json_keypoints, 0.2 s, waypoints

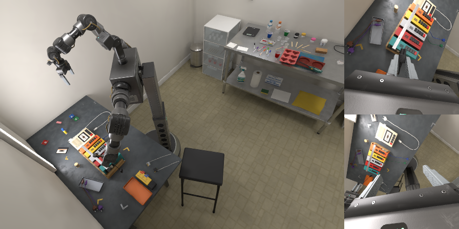R 454 42 657, 0 0 -100, 0 -100 0, 110. L 238 556 313, 44 -35 -83, -44 -89 14, 18. Base. Camera -288 1184 1511, 2 -62 -78, -99 8 -10
{"right": {"points": [454.3, 41.8, 776.7, 454.3, 106.8, 656.7, 454.3, -23.2, 656.7]}, "left": {"points": [184.7, 598.0, 412.4, 229.3, 539.3, 315.8, 246.1, 573.4, 310.5]}, "base": [0.0, 0.0, 0.000]}

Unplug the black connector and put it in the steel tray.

{"right": {"points": [454.5, 42.0, 776.7, 454.5, 107.0, 656.7, 454.6, -23.0, 656.7]}, "left": {"points": [194.1, 635.7, 417.6, 250.9, 597.8, 318.4, 260.6, 615.6, 319.2]}, "base": [0.3, 0.0, 0.000]}
